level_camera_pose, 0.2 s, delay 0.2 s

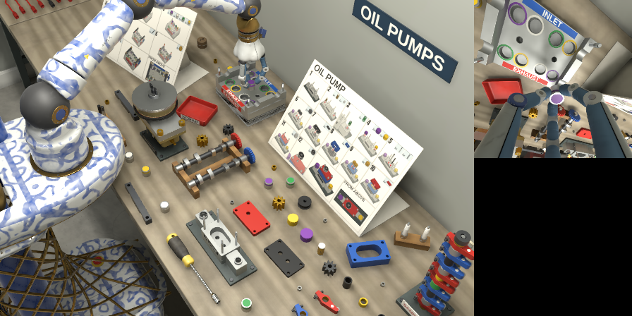R 46 1086 1296, 5 100 -7, 54 -9 -84, 20, tips 0 -12 148, 18 10 148, -19 10 149. Base. Camera 1236, 0 74 67, 100 -1 0
R512771574505600493554491416020t500500500i500500500m500500500 B500500500

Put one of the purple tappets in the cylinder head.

R511779574504600494554493416005t500502499i489498496m511498496
